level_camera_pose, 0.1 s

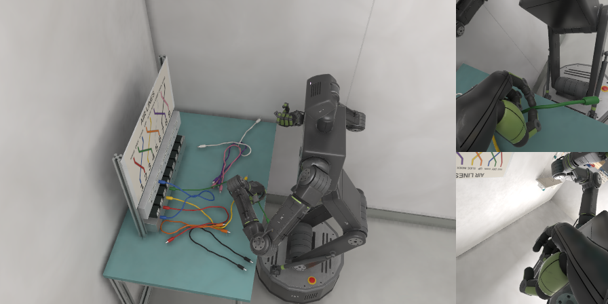R 231 1428 1451, -17 -98 -8, -47 15 -87, 17, tips 17 24 107, 17 69 108, 6 44 74, -10 40 66, -21 39 59. L 112 1701 1116, 7 99 -10, -75 -1 -66, 0, tips 18 -36 106, 21 -52 108, 7 -45 63, -10 -43 56, -22 -42 51. Base. Camera 1746, -1 77 64, 100 2 0
R558857613483402492453515413017t500500500i500500500m500500500r500500500l500500500 L528925529507599490425499434000t500500500i500500500m500500500r500500500l500500500 B500500500

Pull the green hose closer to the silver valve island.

R558857613483402492453515413018i500501500 L528925529507599491425499434000t500494497i500506496m500501501r500501500
